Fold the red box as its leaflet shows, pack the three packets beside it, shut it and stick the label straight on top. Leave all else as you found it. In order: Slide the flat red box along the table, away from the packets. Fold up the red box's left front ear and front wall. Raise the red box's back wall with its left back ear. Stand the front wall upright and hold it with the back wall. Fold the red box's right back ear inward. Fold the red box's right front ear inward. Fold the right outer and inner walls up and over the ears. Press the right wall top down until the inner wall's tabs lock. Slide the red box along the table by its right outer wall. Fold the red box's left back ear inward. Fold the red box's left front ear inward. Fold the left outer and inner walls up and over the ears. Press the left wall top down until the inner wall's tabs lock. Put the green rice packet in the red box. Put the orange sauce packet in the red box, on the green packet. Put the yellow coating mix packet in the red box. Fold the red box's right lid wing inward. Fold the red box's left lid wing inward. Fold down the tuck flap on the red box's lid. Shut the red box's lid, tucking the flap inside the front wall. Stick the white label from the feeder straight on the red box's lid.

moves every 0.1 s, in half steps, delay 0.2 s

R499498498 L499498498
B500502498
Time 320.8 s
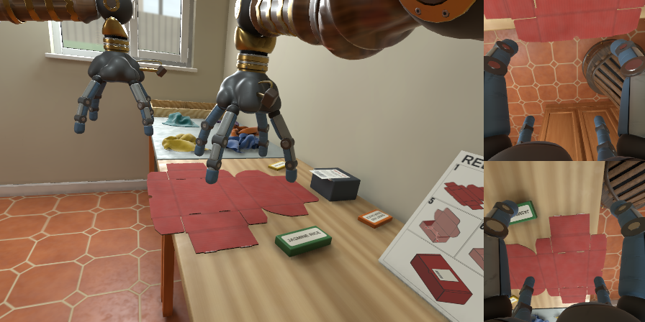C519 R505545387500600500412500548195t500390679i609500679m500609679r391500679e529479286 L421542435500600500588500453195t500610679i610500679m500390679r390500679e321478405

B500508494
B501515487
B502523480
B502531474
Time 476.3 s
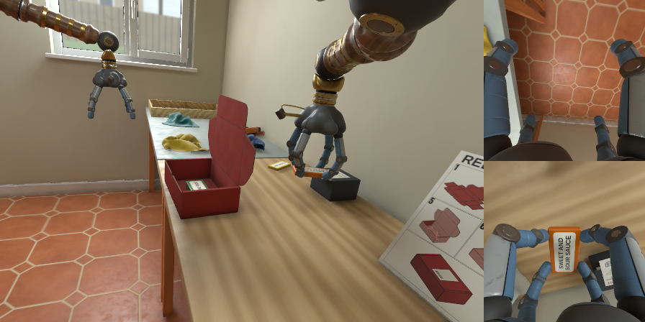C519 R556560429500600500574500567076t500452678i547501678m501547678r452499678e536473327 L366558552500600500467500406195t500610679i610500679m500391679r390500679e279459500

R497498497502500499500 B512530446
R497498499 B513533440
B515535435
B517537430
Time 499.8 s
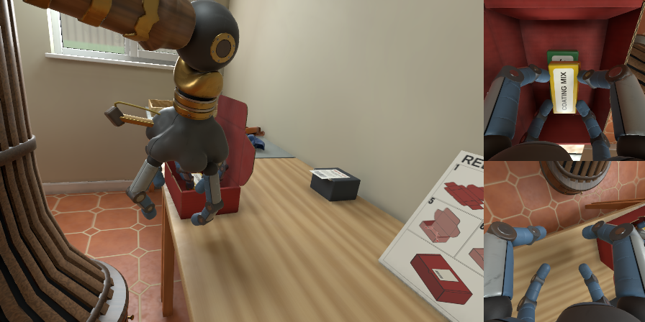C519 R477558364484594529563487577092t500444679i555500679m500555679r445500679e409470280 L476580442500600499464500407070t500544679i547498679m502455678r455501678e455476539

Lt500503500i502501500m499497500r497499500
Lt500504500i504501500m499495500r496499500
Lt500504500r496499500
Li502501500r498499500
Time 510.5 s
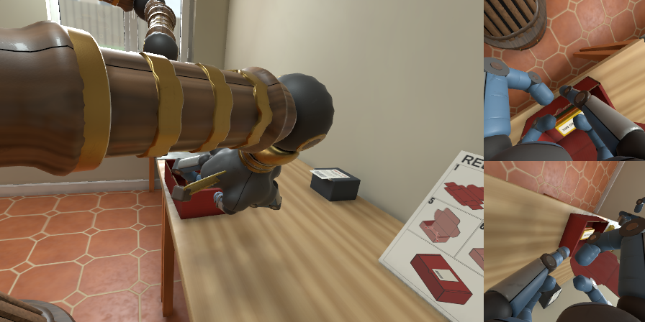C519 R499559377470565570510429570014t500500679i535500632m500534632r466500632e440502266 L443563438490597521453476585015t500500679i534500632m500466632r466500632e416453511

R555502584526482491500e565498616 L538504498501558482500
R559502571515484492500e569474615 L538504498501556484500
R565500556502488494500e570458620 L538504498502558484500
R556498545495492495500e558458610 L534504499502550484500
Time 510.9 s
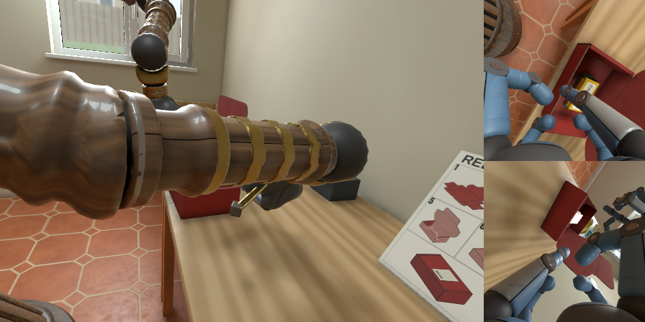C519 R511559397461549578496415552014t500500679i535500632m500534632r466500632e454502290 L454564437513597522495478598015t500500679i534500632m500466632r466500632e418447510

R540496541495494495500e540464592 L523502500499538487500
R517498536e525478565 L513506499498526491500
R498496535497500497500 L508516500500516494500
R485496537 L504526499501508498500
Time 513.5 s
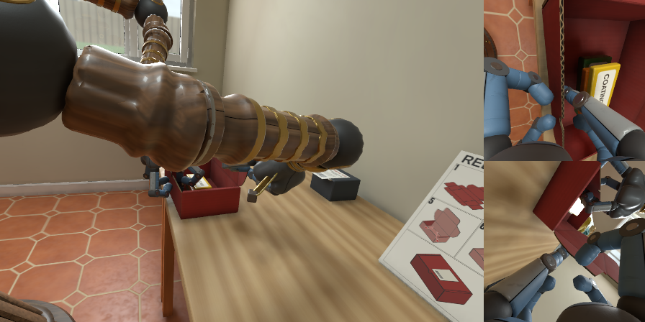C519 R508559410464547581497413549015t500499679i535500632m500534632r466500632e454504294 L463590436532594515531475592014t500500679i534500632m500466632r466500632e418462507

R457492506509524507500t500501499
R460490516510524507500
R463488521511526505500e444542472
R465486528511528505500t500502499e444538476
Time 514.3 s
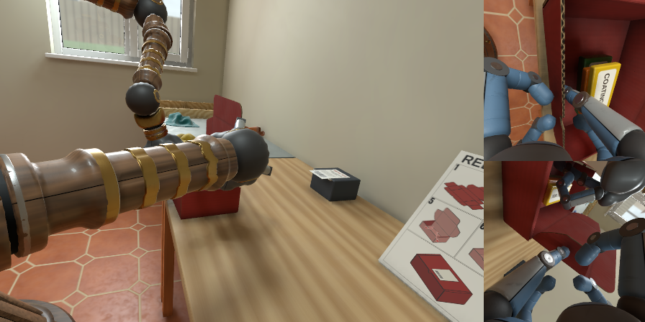C519 R497554417495533594519408533014t500500678i535500632m500534632r466500632e427523276 L463590436532594515531475592015t500500679i534500632m500466632r466500632e418462507

R502494552513532499500e472530519 Lt500501500
R514500552511530497500 Lt500502501
R527504551512528495500 Lt500503502
R535508545514526496500
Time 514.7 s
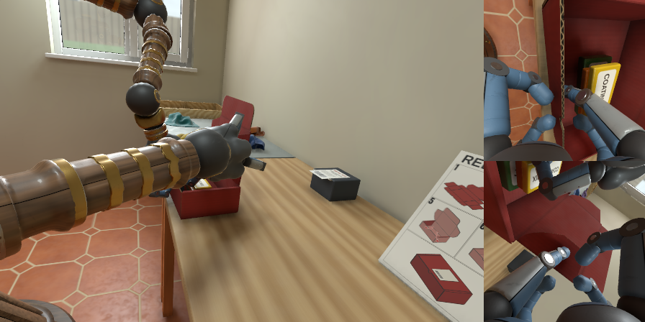C519 R499552428517524595525405520013t500501678i535500632m500534632r466500632e421529279 L463590436532594515531475592015t500501678i534500632m500466632r466500632e418463507

R523508527509518496500t500499501
R502504507501504498500 Lt500500501
R477498477487480501500
R455496452474456503500t500497502e560436449
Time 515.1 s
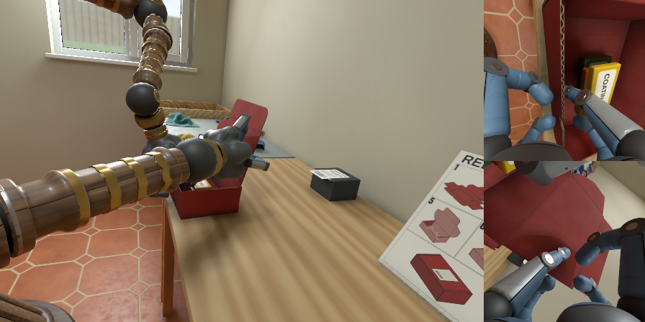C519 R503553434528518594525404511012t500502678i535500632m500534632r466500632e419534286 L463590436532594515531475592015t500500679i534500632m500466632r466500632e418462507

R448492442468448503500
R447492445469448506500t500498501
R454492456472454504500t500498501
R463492460474462503500t500498501
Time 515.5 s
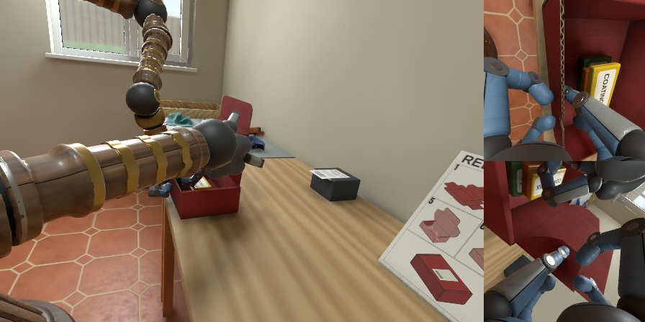C519 R492553422496538593519409538015t500499680i535500632m500534632r466500632e431520275 L463590436532594515531475592014t500500679i534500632m500466632r466500632e418462507

R475490456472476504500t500501499e553426482
R485488444467488505500 Lt500502501
R488484424458494503500e536424469
R491482416453496503500e535422471
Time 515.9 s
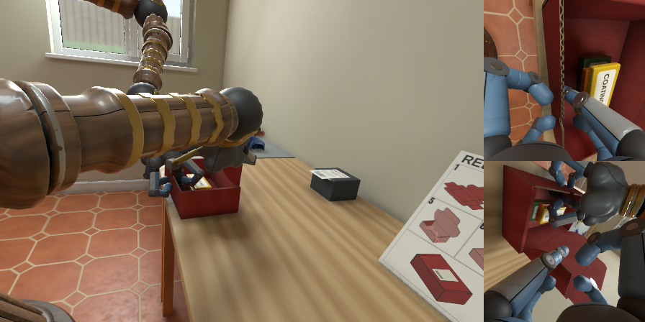C519 R485551409478559578513423562015t500500679i535500632m500534632r466500632e441504269 L463590436532594515531475592014t500499679i534500632m500466632r466500632e418462507

R497486445468498501500
R499494483487498501500
hold
R499500502 Lt500502500
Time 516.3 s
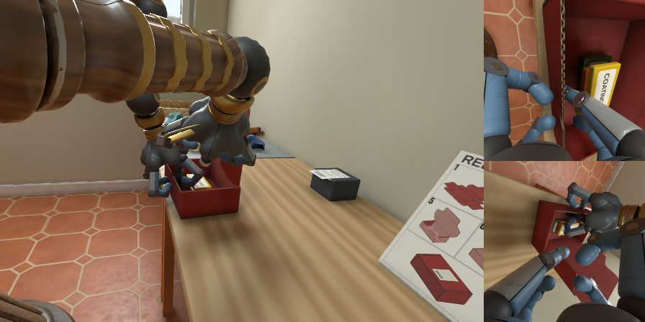C519 R485550399477572566513435575015t500500679i535500632m500534632r466500632e445493264 L463590436532594515531475592014t500500679i534500632m500466632r466500632e418462507

hold
hold
Lt500501500
R498500501 Lt500503502
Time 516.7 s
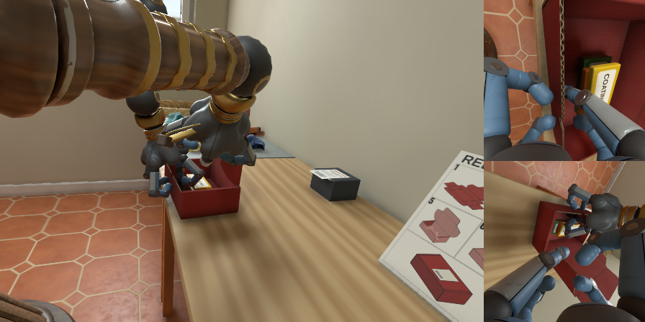C519 R485550399477572565513436575015t500500679i535500632m500534632r466500632e446493265 L463590436532594515531475592015t500501678i534500632m500466632r466500632e418463507

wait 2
R499500502 Lt500500501
hold
L498500501
L499474502
L499438502t500501500
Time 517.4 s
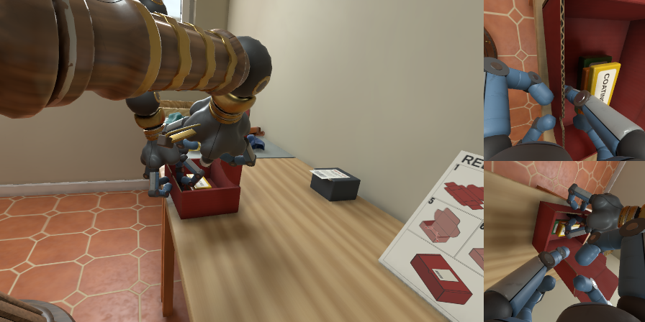C519 R485550399477572565513436575015t500500679i535500632m500534632r466500632e446493265 L463590436532594515531475592015t500500679i534500632m500466632r466500632e418462507

L496412499t500500499e501432511
L496416499t500499499
L496434501
L497452503
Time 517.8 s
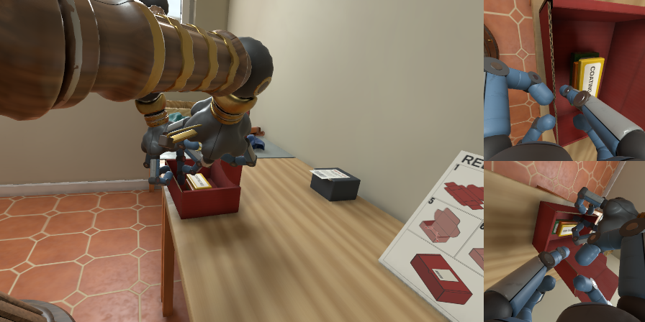C519 R485550399477572565513436575015t500500679i535500632m500534632r466500632e446493265 L463574436531594514531476592015t500501679i534500632m500466632r466500632e418450510

L496464507498496501500
R482502505493490488500 L490472514491492502500
R451504511481474465500 L485482525487486502500
R428506519472464451500 L478484542480478505500
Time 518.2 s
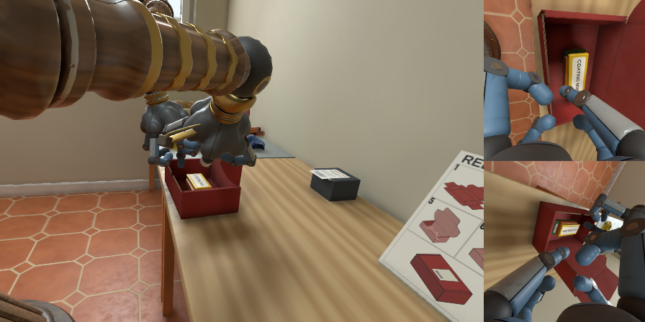C519 R485550399477573565512436576015t500500679i535500632m500534632r466500632e446492265 L462566437531594513530478593014t500500678i534500632m500466632r466500632e414444514

R422506519469460448500e532462518 L470482556472468504500e415498580
R429508523471460450500e559432554 L463480571463462506500e396482587
R443512534471460454500 L460478574459458507500e377480588
R456516544473458457500e563460599 L461476578458456509500e364494582
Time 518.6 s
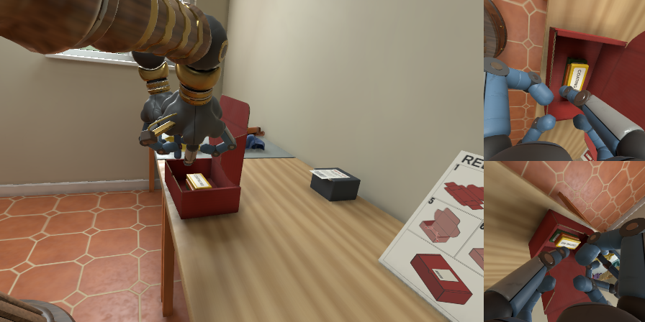C519 R470552402492589544469455584015t500500679i535500632m500534632r466500632e456479271 L457562447526597502511495599014t500500678i534500632m500466632r466500632e397442530

R473524565475456462500e540526615 L467480580456458508500e357502572
R486528579476454466500e522564627 L475484580455464506500
R491528576479458471500e511564624 L496492574453474503500e376532542
R493524569481464472500e503552607 L514502566454484500500e392574530
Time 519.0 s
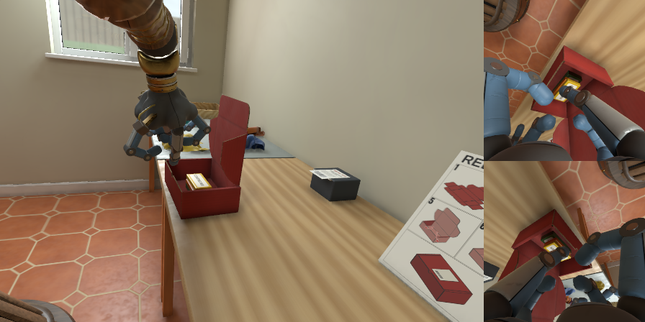C519 R463557413510596526433487573015t500500679i535500632m500534632r466500632e466480295 L449557463523595478478527594014t500500678i534500632m500466632r466500632e365441546

R495522561482468474500e497546597 L524506563455490498500e404606514
R496520551487472480500e495536577 L528508564455492498500e419622500
R495516538490478485500e496520559 L530508564453492497500e441626487
R498512530492482485500e502504552 L532508563452492495500e461628475
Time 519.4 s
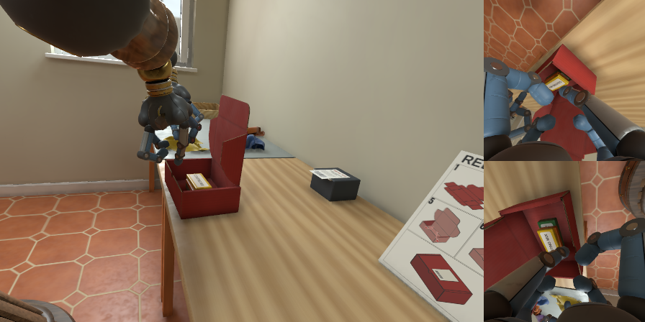C519 R463562428523596517415511552015t500500679i535500632m500534632r466500632e466489316 L453557478527582450467557575014t500500678i534500632m500466632r466500632e343461550

R498516522493486488500e503498542 L538508563455494496500
R498518516496490493500e501498532 L545510563457496496500
R499522510497494495500 L553508556463498498500
R499530504 L567508542483504501500
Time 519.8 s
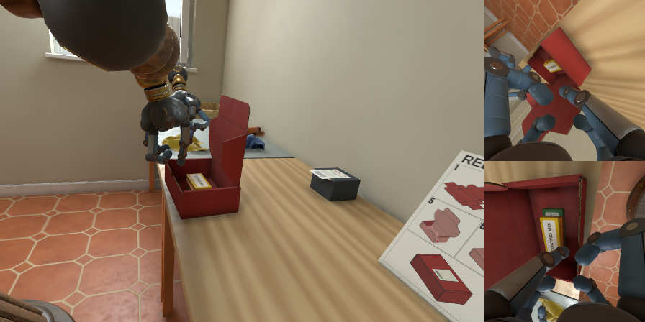C519 R463566436530594514411523539015t500500679i535500632m500534632r466500632e467489325 L462558494533556424466582546014t500500678i534500632m500466632r466500632e340485544

R498540499 L576506526499510502500e619498476
R497556495 L566502508506510502500
R497570495 L549500495508506502500
R497574497 L531498480506504502500
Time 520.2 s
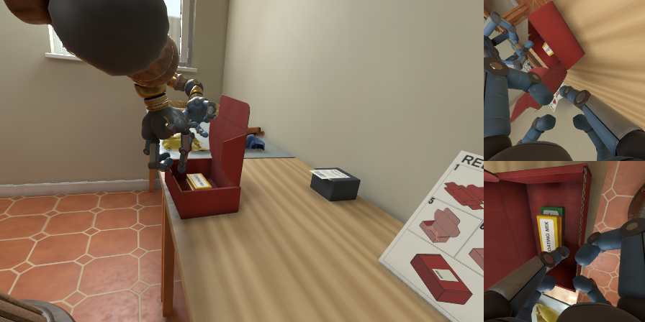C519 R463576437531594514410524537015t500500679i535500632m500534632r466500632e465493327 L477560502529550418467585541014t500500678i534500632m500466632r466500632e360489538

R496566499 L522496467
R499546498 L519498454e523498492
R499528498 L516498452502500501500
R497516497 L508498471
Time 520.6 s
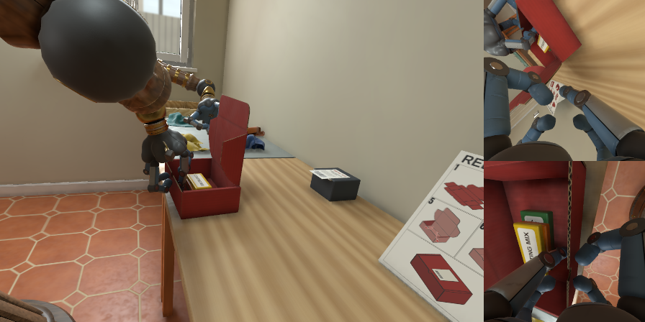C519 R462589437531594514410524537015t500500679i535500632m500534632r466500632e461500327 L483560497527552419468584543014t500500678i534500632m500466632r466500632e367488536

R497516497 L503498488
hold
hold
Rt500497502
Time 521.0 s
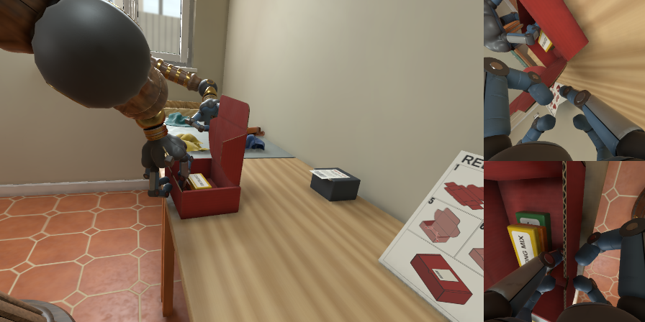C519 R463590436532594514411525538013t500502678i535500632m500534632r466500632e461500327 L484560492526553419467584544014t500500678i534500632m500466632r466500632e368488536

hold
L501498498
Rt500496502 L501498496
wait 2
Rt500495502
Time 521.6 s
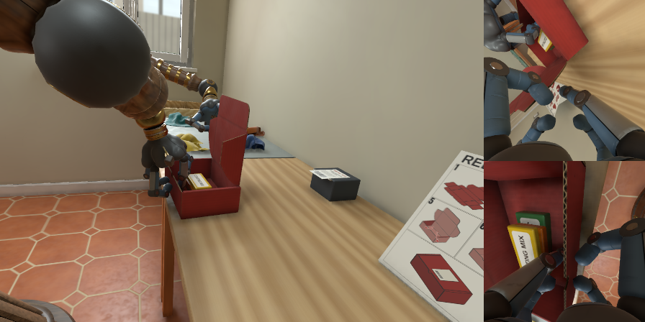C519 R463590436532594514411525538013t500501678i535500632m500534632r466500632e461500327 L485560492526553419467584544014t500500678i534500632m500466632r466500632e368489536

hold
Rt500495503 L479496494498498499500
Rt500497502 L451494490496496499500
L439496481493488496500e415522515
Rt500495503 L442496469489476495500e393530511
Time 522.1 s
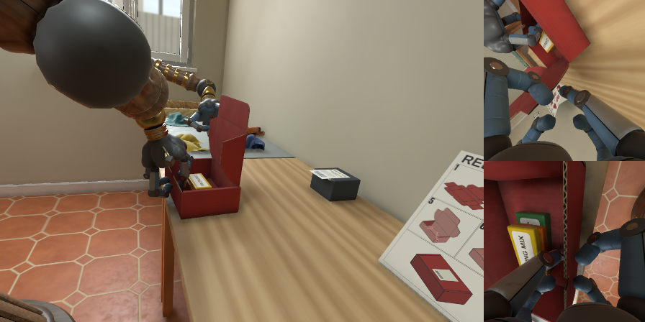C519 R463590436532594514411525538013t500501678i535500632m500534632r466500632e461500327 L480559491528551419467584542014t500500678i534500632m500466632r466500632e361490538

L453496462487472494500e398536502
Rt500495503 L465494463487474494500
Rt500495503 L479492459488474497500
Rt500494503 L490486454488472497500
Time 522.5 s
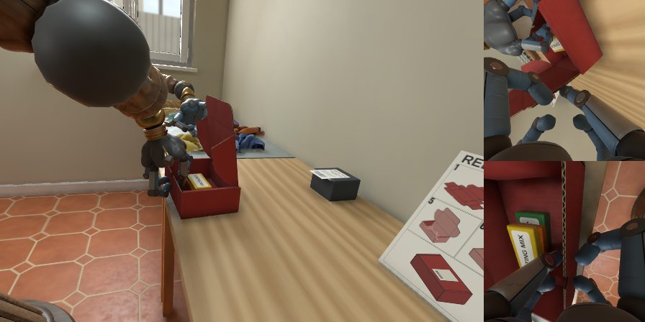C519 R462590437532594514411525537014t500501679i535500632m500534632r466500632e461500327 L470559485546543422464589528015t500500679i534500632m500466632r466500632e338497539

L500484450487470496500
Rt500498501 L505484452487470494500e457526484
Rt500496502 L517484455488468492500t500499500
Rt500493503 L529486458490466493500
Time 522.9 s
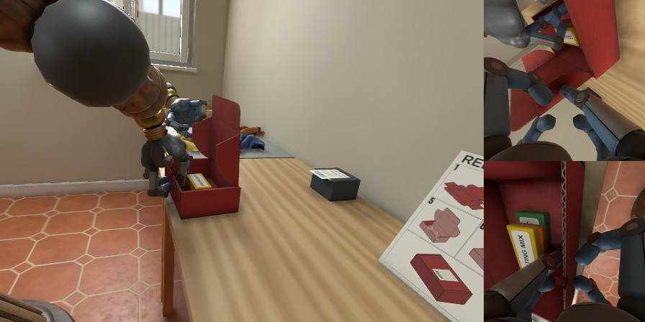C519 R462590437532594514411525537014t500501679i535500632m500534632r466500632e461500327 L470555476564535431462592512015t500501679i534500632m500466632r466500632e326502536

Rt500496502 L538490463490466491500
Rt500493503 L547494467493468490500
L558502479493468488500
L567508490494468486500
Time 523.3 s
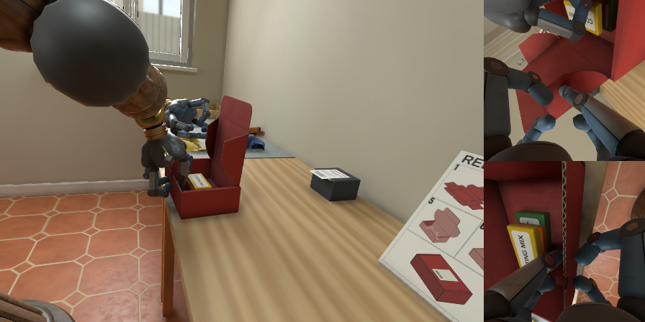C519 R463590436532594514411525538014t500501678i535500632m500534632r466500632e461500327 L480552469583525450469595494014t500499679i534500632m500466632r466500632e324507533

Rt500493503 L549508497497476489500
hold
L482498499505512505500t500501500
Rt500494503 L449496496512536518500
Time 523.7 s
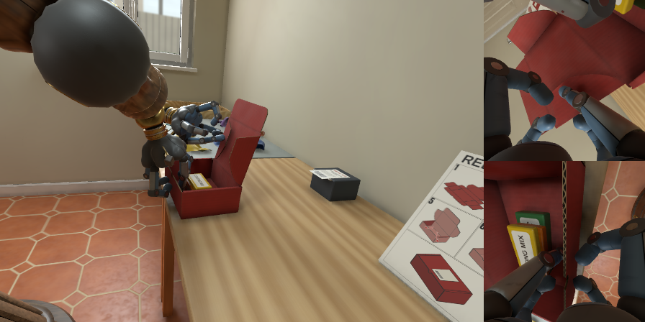C519 R463590436532594514411525538014t500500678i535500632m500534632r466500632e461500327 L488553468589519459475596489013t500499678i534500632m500466632r466500632e328515526

Rt500495503 L430494497516548523500t500502501
L427492494518552526500
L433492494516548525500
L443494496514542523500
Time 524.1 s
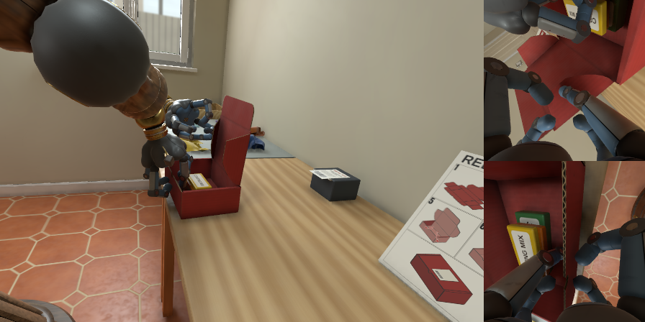C519 R463590437532594514411525538014t500500678i535500632m500534632r466500632e461500327 L472553467567538436459591511015t500501679i534500632m500466632r466500632e329498538

L449494504514530523500
L449490519518516526500e528394539
L441484533522508531500t500499499e524372540
L431480547529504537500e514374531
